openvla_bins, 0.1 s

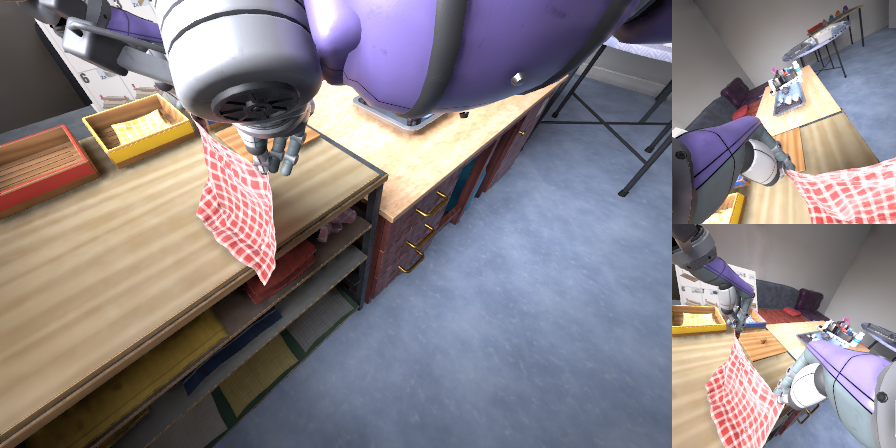R -87 -75 354, -24 53 81, 18 -80 58, 0, tips 12 45 124, 21 48 125, 4 51 127, -13 47 122. L -218 -178 442, 9 63 77, -50 70 -51, 0, tips 13 -53 120, 23 -49 125, 3 -53 128, -13 -47 122. Base. Head 0 50. Camera 434, 0 -64 -77

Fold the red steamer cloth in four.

132 128 132 126 128 127 0 128 128 128 128 128 128 128 128 128 128 128 128 132 127 133 127 128 129 0 128 128 128 128 128 128 128 128 128 128 128 128 128 128 128 128 128
